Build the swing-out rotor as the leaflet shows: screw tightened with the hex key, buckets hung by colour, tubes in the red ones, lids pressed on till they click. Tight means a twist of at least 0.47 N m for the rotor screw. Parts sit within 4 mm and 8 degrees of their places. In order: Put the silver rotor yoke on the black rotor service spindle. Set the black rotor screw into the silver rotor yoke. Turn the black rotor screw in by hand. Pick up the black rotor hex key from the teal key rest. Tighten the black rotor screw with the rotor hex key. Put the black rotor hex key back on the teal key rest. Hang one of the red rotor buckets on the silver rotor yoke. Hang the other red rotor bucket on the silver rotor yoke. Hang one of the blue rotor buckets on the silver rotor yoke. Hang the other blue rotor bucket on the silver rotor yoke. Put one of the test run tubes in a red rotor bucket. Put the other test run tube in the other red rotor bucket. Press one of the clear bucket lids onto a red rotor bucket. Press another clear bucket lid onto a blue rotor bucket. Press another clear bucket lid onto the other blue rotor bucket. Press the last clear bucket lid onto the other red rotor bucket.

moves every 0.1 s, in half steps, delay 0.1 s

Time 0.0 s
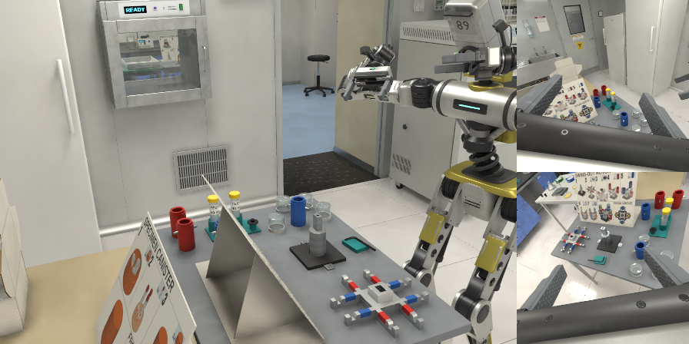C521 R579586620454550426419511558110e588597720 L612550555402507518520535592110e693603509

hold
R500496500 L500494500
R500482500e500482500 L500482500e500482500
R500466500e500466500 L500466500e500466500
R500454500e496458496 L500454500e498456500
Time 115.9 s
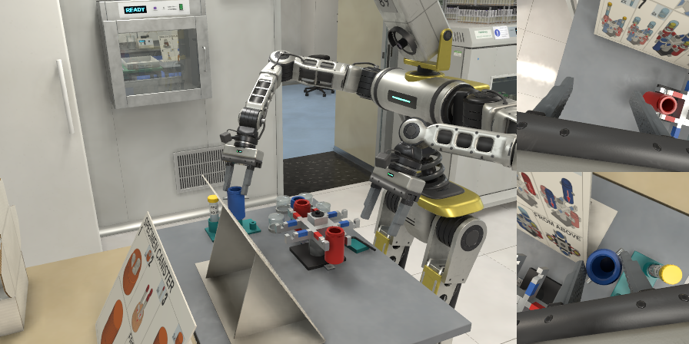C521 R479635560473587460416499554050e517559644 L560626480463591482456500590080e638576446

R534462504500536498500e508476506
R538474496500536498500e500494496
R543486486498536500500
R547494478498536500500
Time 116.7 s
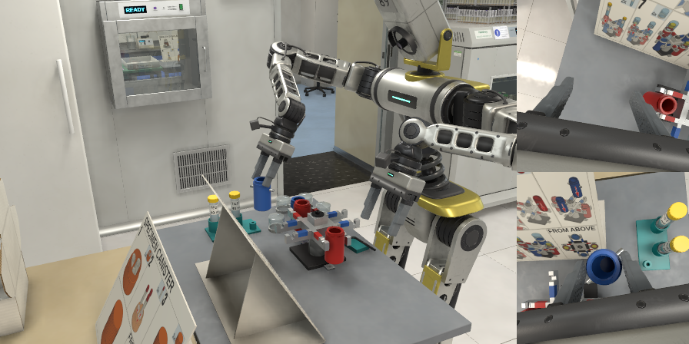C521 R499629554456587479457500590050e516554632 L560626480463591482456500590080e638576446

R549500474500536498500
R546498470500536498500e504492424
R536498464500534500500e508494420
R526498457500534500500e510500420
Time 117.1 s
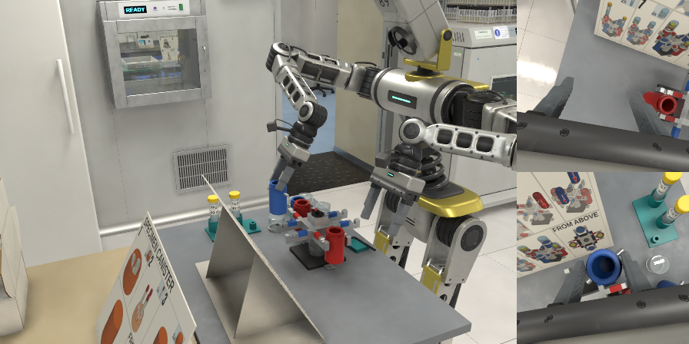C521 R508629547452587492483500599050e516552615 L560626480463591482456500590080e638577446

R518500453498534500500
R513502449498534500500
R508506456500528500500
R506510466500520500500
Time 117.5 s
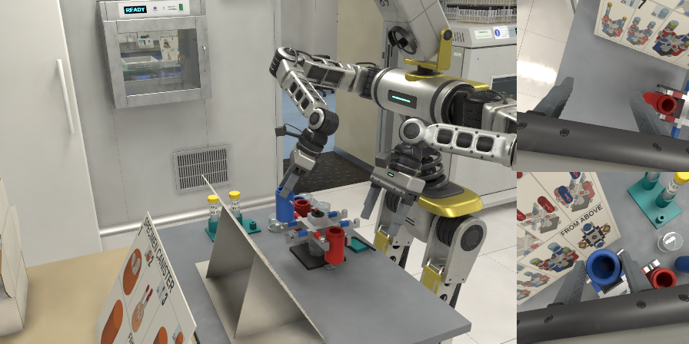C521 R511630536452587504508500600050e519555599 L560626480463591482456500590080e638576446

R505512480498512500500
R502510492
R500504498500502502500
R500500500
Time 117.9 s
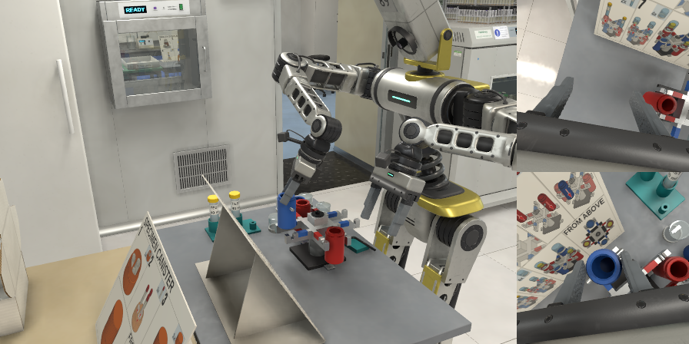C521 R512632534452587506514501599050e520557595 L560626480463591482456500590080e638576446

hold
hold
R500500500500500496500
R500502500500500492500
